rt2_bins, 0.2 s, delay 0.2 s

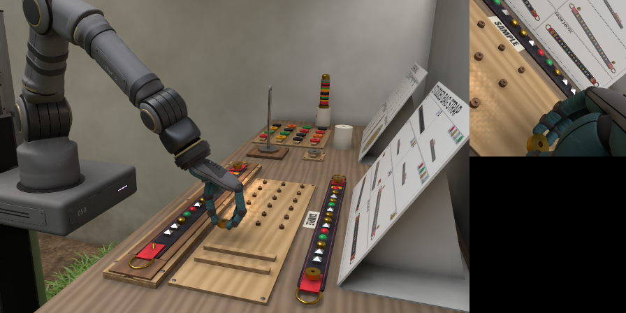R 537 -107 822, -2 -1 -100, 100 5 -2, 15, tips 13 25 104, 20 52 106, 5 52 105. Base. Camera 778 -741 1140, -32 91 -28, 94 33 1

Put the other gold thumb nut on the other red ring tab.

0 117 116 128 128 127 198 255 128 128 128 128 128 128 128 128 128 128 128 128
